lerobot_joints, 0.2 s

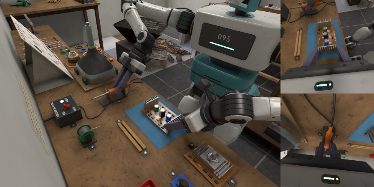R joints 117 63 -124 134 -130 69 -92, 485 -270 42, 63 -8 -77, 12 99 0, 19. L joints 101 43 -109 105 -54 47 -51, 432 30 37, -7 -64 -77, -99 11 0, 69. Torso joints 195. Base. Camera 822 253 517, -53 -57 -63, -73 68 0
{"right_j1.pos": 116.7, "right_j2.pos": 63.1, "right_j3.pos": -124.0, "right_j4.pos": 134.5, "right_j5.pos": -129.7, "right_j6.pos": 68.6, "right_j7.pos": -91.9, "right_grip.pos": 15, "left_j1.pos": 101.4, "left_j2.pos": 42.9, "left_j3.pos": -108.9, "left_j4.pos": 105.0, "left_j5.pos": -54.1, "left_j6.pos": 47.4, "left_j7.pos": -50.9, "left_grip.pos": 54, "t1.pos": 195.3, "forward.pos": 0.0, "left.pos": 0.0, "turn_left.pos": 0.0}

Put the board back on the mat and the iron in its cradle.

{"right_j1.pos": 116.5, "right_j2.pos": 62.9, "right_j3.pos": -124.0, "right_j4.pos": 134.5, "right_j5.pos": -129.9, "right_j6.pos": 68.6, "right_j7.pos": -91.6, "right_grip.pos": 26, "left_j1.pos": 101.4, "left_j2.pos": 42.9, "left_j3.pos": -108.9, "left_j4.pos": 105.0, "left_j5.pos": -54.1, "left_j6.pos": 47.4, "left_j7.pos": -50.9, "left_grip.pos": 74, "t1.pos": 195.3, "forward.pos": 0.0, "left.pos": 0.0, "turn_left.pos": 0.0}
